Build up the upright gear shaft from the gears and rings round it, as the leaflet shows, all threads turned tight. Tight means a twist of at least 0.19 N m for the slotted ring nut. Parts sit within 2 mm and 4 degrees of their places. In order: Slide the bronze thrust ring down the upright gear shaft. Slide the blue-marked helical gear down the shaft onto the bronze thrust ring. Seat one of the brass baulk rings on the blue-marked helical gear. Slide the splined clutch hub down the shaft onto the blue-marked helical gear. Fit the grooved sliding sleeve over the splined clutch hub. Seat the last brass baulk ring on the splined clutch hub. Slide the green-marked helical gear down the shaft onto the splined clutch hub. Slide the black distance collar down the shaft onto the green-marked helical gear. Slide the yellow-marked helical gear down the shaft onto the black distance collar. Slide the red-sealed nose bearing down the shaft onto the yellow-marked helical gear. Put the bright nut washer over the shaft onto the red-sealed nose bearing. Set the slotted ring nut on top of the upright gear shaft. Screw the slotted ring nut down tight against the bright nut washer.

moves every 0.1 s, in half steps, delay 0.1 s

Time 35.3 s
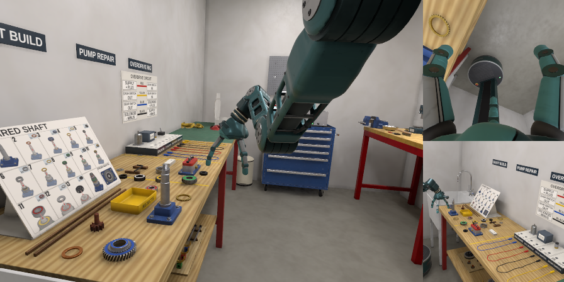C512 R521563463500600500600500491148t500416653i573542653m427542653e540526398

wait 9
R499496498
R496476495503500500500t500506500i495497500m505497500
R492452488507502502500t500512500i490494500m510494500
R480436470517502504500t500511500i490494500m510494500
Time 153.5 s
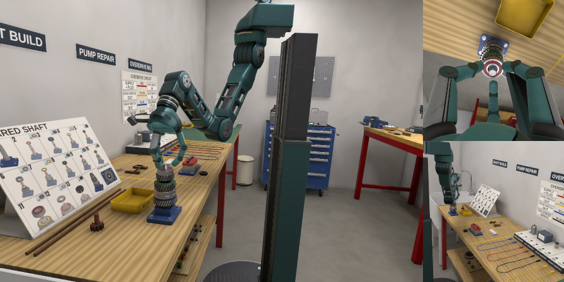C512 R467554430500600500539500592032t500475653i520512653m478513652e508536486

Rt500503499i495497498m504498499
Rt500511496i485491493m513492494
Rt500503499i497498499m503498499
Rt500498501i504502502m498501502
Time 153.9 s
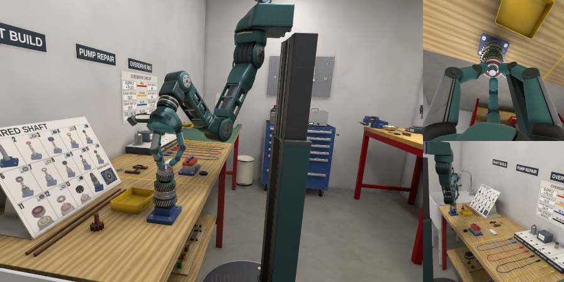C512 R467554430500600500539500592013t500484650i511506649m487507650e508536486

Rm493504504
R500504500m496502502
R500510500
R500518500
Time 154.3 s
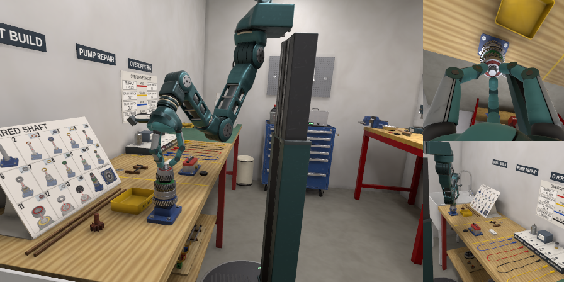C512 R467555430500600500539500592024t500479652i518510652m482510653e508537486

R500520500
R498522501
R498530501
R500538500
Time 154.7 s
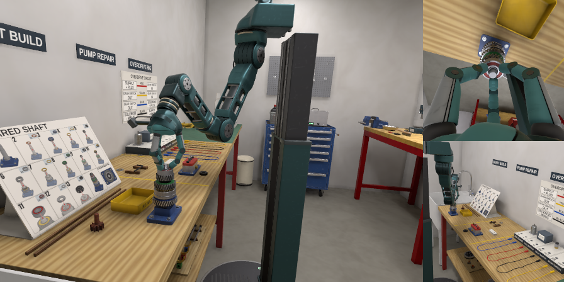C512 R467556430499600499539501592023t500480652i517510652m483510651e508537487

R500538500t500499501m498501502
Rt500502500i498499500m502499500
R498538501t500507497i491495496m509495496
R500538503505500496500t500513494i484491492m515491492
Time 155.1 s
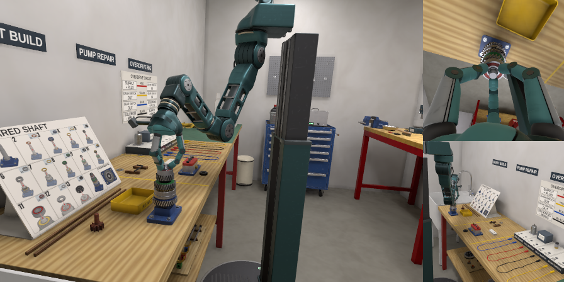C512 R467556429498600498539502592021t500480651i516509651m484509651e509537487

hold
Rt500509497i489493494m514492494
R500528503t500505499i492495496m510494496
R500510503t500501500i497498499m504498499
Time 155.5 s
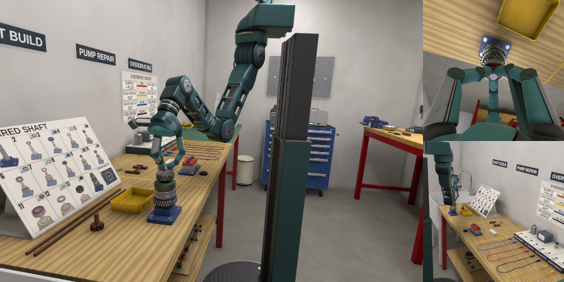C512 R467557429499600498539502592010t500488648i511506648m487508648e509538488

R497492508t500499500i501500500m499500500
R481484533498504501500t500499500
R463480561491510508500t500499499i502501499m499501499
R454488585485512516500t500498499i503502500m500500499
